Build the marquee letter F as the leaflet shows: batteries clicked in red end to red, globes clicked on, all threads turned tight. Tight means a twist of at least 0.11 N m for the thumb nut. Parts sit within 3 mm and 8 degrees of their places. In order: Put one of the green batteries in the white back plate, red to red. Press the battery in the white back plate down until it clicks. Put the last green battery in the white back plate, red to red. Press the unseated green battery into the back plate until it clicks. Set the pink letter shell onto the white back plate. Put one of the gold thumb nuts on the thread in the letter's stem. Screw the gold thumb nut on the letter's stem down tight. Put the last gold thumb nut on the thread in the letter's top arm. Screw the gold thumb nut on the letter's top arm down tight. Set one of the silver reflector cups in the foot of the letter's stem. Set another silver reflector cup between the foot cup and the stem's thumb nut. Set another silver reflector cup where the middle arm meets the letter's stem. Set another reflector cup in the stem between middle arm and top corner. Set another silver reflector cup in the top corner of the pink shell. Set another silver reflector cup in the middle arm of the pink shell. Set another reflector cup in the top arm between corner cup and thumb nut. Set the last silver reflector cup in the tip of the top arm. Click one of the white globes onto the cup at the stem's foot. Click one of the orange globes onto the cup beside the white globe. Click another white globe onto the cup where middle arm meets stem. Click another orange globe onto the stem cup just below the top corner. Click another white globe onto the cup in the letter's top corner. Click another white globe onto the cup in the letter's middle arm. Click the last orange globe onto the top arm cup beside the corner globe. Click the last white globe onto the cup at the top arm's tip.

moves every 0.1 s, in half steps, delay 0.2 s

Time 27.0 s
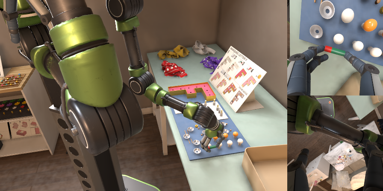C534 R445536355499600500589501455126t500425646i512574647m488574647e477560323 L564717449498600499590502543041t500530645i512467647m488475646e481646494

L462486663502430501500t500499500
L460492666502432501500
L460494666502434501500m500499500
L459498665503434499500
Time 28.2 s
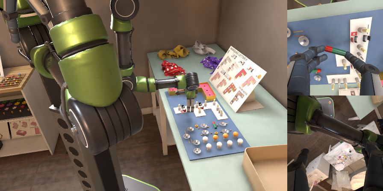C534 R445536356500600500589501455126t500425646i512574647m488574647e477560323 L548714527500600497499503600041t500530645i512468647m488475646e464646497

L483510571502454501500t500497499i500506498m500498500
L492506539502472501500t500498500i500505499
Lt500498500m500498500
Lt500497500i500507499m500499500
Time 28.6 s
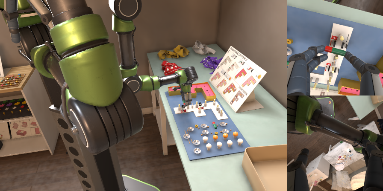C534 R445536356499600500589501455126t500425646i512574647m488574647e477560323 L545715541501600497472503596042t500530645i512468647m488474646e469646497

L496500502502498501500t500496499
L497500501t500495499i500507499m500501500
hold
Li500506499
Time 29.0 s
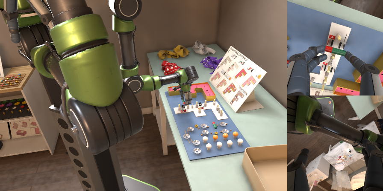C534 R445536356499600500589501455126t500425646i512574647m488574647e477560323 L545715541500600498469502595043t500531646i512469647m488474646e469646497

L498506503t500496499
L499518506t500497499m500499500
L499532506i500505499
L500544504
